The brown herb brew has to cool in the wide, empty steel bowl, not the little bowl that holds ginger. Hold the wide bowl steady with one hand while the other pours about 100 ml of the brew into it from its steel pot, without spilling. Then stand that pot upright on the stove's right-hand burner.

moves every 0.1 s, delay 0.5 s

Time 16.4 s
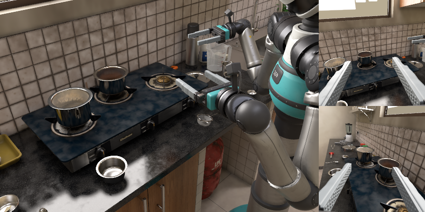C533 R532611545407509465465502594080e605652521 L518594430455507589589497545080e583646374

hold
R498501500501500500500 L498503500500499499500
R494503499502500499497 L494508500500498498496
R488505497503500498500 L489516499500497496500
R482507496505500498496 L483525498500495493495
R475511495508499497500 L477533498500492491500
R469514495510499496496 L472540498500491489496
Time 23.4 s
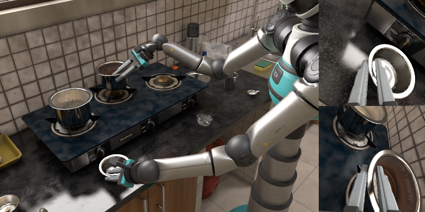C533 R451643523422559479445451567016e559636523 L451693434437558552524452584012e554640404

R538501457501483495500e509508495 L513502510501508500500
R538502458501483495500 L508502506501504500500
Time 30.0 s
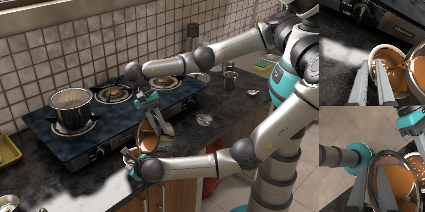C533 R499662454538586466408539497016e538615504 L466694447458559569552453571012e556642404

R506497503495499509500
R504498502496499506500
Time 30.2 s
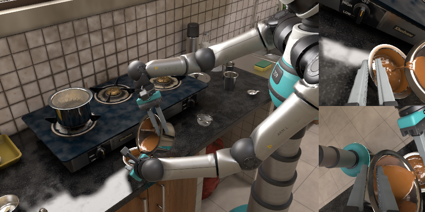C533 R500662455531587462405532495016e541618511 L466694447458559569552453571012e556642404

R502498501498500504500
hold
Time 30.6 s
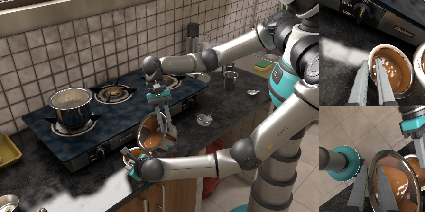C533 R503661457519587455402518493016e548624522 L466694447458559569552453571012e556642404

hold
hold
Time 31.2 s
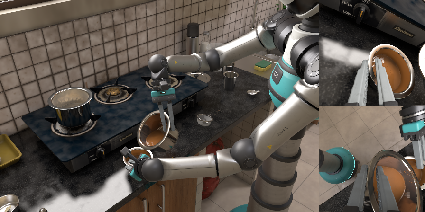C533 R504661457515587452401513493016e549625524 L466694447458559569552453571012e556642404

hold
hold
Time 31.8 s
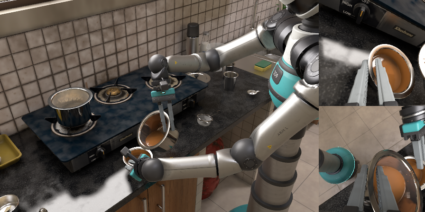C533 R504661457515587452401513493016e549625524 L466694447458559569552453571012e556642404

R500482508497502509500
R500478512496503512500
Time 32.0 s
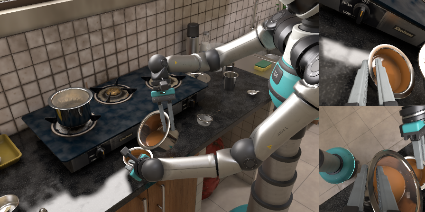C533 R504661457515587452401513493016e549625524 L466694447458559569552453571012e556642404

R501477516496505514500 L499499499
R501478521496507515500 L498498498501499500500
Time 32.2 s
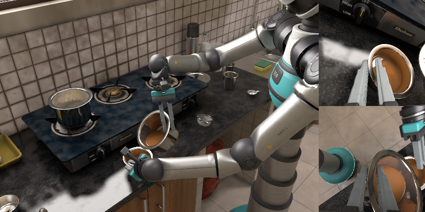C533 R504660458514586452401511493016e550625526 L466694447458559569552453571012e556642404

R500481525496508515500 L496498496501498500500
R500485530497510515500 L494497494500496500500
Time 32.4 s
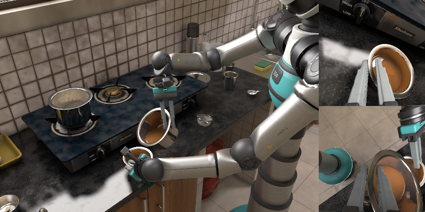C533 R505657459508586450400506494016e552625530 L466694447458559569552453571012e556642404

R500489534497512514500 L493497493500495500500
R499492538498513512500e541497527 L492497491500494500500
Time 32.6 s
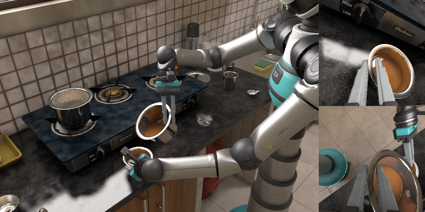C533 R505652462498585447400496497016e557625535 L466694447458559569552453571012e556642404

R498495541499514510500 L490498489500493500500
R497496544500515509500 L488499488500492500500
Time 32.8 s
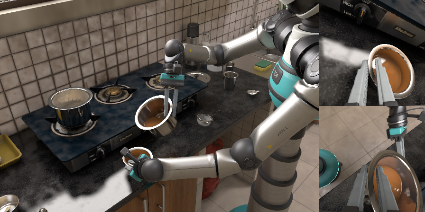C533 R505648467486582445401485503016e563625542 L466694447458559569551452571012e556642404

R497497547500516508500 L487500487500491500500
R496499550500517506500 L487500487500491500500
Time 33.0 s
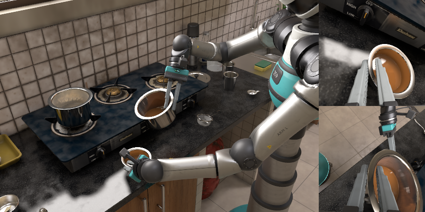C533 R504645473472579445404474512016e571624549 L464693445456559568549453573012e556642403

R496500552501517505500 L488499487500492500500
R496500553501518505500e532483512 L489499488501492500500
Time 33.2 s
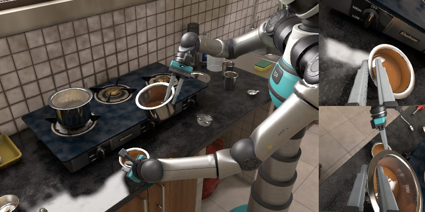C533 R504644482460575447408467522016e580623554 L462693443453559566545453575012e556641403

R496500552501518505500 L490500489501493500500
R496500552500518505500 L493502491500494500500
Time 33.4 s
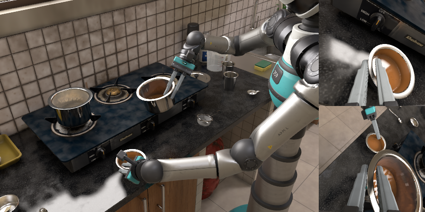C533 R503643492450572452414462533016e588619560 L460693440449559563541453578012e556641403

R496500553500518505500 L494501493500495500500
R497500554501518505500 L496501496500496500500
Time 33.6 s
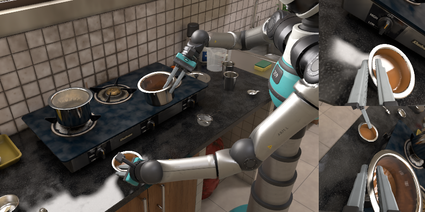C533 R502643502441569458420459544016e595615563 L457693438445559559536453581012e555641403

R497500554501518505500 L497501497
R497501552501518504500 L499501499500499500500
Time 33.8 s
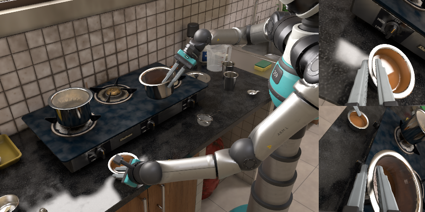C533 R501644514434567467428456554016e602612565 L455693435441558556531452582012e555641403

R497502548501517504500 L499501499
R498504541501514504500
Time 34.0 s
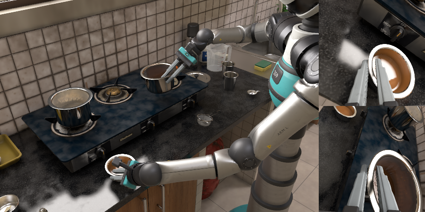C533 R500644525428565476438454563016e607612565 L453693433439559554528452584012e555640403

R499507532500511503500
R499509522500508502500
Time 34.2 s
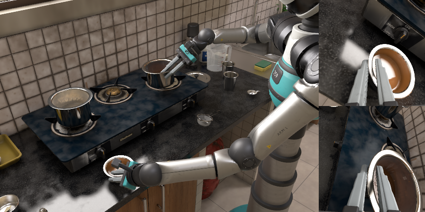C533 R499644537423562486448452571016e611615564 L452693432438559552525452584012e554640403

R499509514501505502500
R500509507
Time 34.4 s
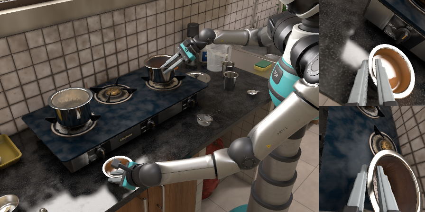C533 R499645548420560496459451577016e613618562 L452694432437559551525453584012e554640403

R500508502501501500500
R500505500
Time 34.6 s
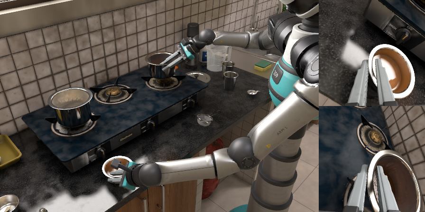C533 R498646556419558504468450581016e614621560 L452694432438559552525452584012e554640403

R500502499
hold
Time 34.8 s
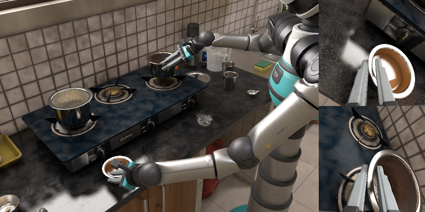C533 R498649561418557509474450582016e614622559 L452694432438559552525452584012e554640403

R500500500
hold
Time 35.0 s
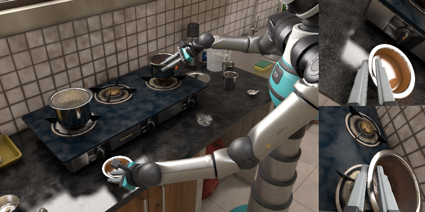C533 R498650562418557509474450583016e614623558 L452694432438559552525452584012e554640403

hold
R500499500500500500524 L500500500500500500523
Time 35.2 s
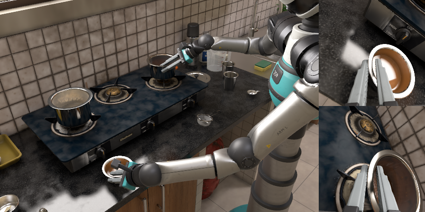C533 R498652561418557510475450583016e614624558 L452694432438559552525452584012e554640403

hold
L500500500
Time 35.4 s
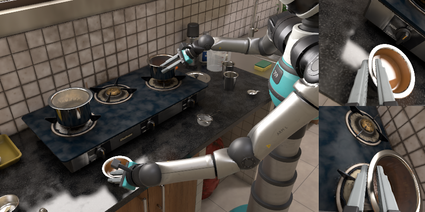C533 R498652561418557510475450583016e614624558 L452694432438559552525452584012e554640403

hold
hold
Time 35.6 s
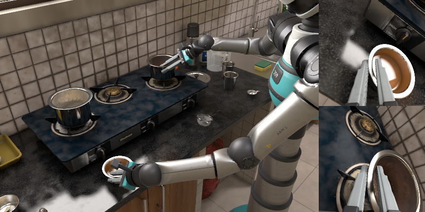C533 R498652562418557510475450583016e614624558 L452694432438559552525452584012e554640403

hold
L500499500
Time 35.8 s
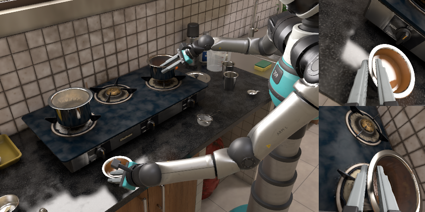C533 R498651562418557510475450583026e614624558 L452694432438559552525452584022e554640403

R503499499 L502497498
R507496499 L506495495
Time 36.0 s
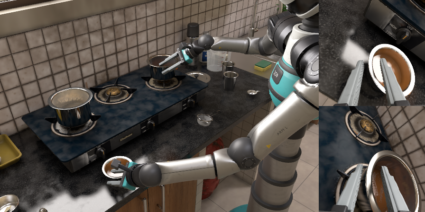C533 R498651562418557510475450583040e614624558 L452694432438559552525452584035e554640403

R513491498 L510492492
R517487497500500500506 L513488489500500500508e518512494
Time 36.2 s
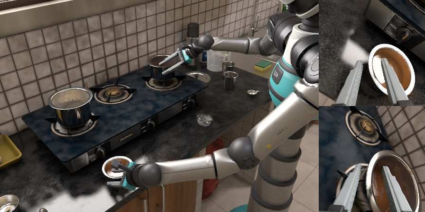C533 R498651562418557510475450583040e614624558 L452694432438559552525452584035e554640403

R522482497 L517482485e522513491
R526476497500500500518 L521476483500500500520e524512487
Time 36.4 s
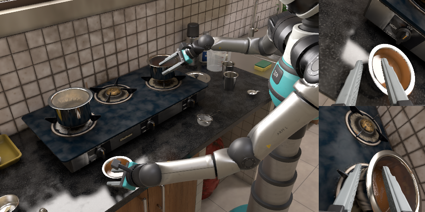C533 R498652561418557510475450583040e614624558 L452694432438559552525452584035e555640403

R528471496 L522471481
R528469496500500500520 L522469481500500500522
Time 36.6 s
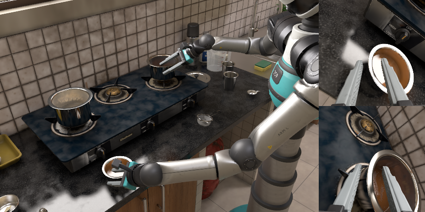C533 R500650561418557510475450583040e617623558 L454692431438559552525452584035e558642401

R525470497 L519470483
R521474497500500500511 L516473487500500500512
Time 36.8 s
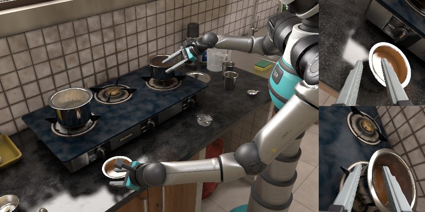C533 R504647561418557510475450583046e621622557 L457689428437559552525452584043e562645400

R515481498 L512480490
R509487499 L508488494
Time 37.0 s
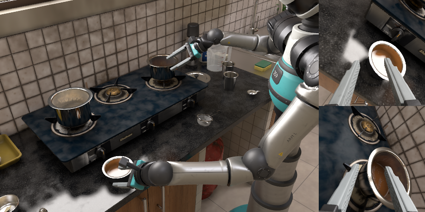C533 R510641560418557510475450583060e626621556 L462683424437559551525453584057e568648396

R504494499e503496501 L503494498
R501498500 L500498499
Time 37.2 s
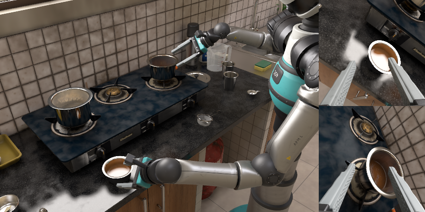C533 R516635559418557510475449582074e630620555 L466677420437559551525453585072e571649393

hold
hold
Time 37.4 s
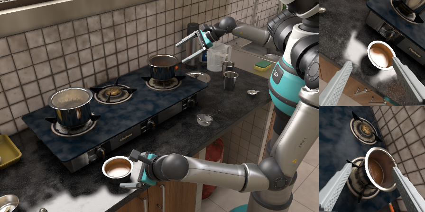C533 R521629559418557510475449582080e633620554 L470671418437559551525453585079e574649390

R500500500 L500500500
hold
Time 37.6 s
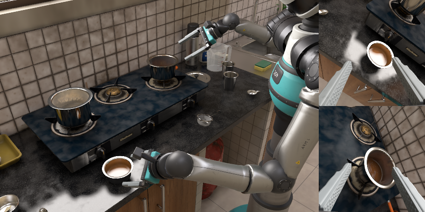C533 R522627558418557510475449582080e633619554 L471669417437559551525453585079e574649390

hold
hold
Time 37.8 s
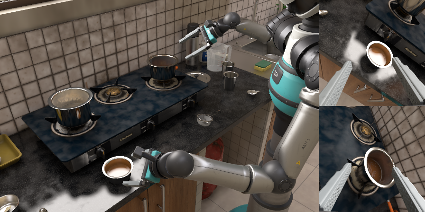C533 R522627559418557510475449582080e634619555 L471669417437559551525453585079e574649389

hold
hold
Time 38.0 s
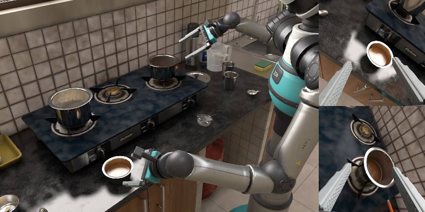C533 R522627559418557510475449582080e634619555 L471669417437559551525453585079e574649389

hold
hold
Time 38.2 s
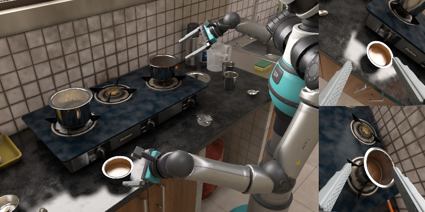C533 R522627559418557510475449582080e634619554 L471669417437559551525453585079e574649389

hold
hold
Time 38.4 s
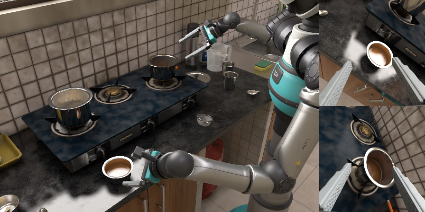C533 R522627559418557510475449582080e634619554 L471669417437559551525453585079e574649389

hold
hold
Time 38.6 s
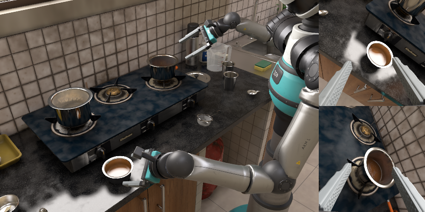C533 R522627559418557510475449582080e634619554 L471669417437559551525453585079e574649389

hold
hold
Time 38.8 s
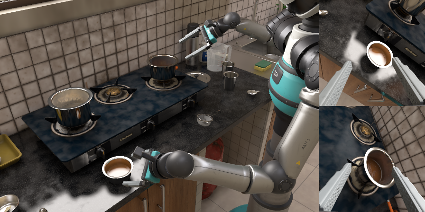C533 R522627559418557510475449582080e634619554 L471669417437559551525453585079e574649389

hold
hold
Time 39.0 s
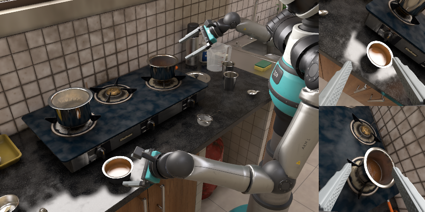C533 R522627559418557510475449582080e634619554 L471669417437559551525453585079e574649389

hold
hold
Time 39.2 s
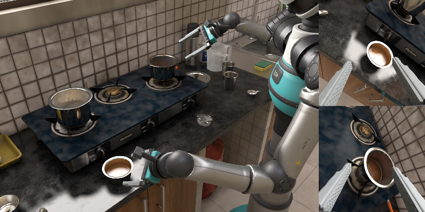C533 R522627559418557510475449582080e634619554 L471669417437559551525453585079e574649389

done
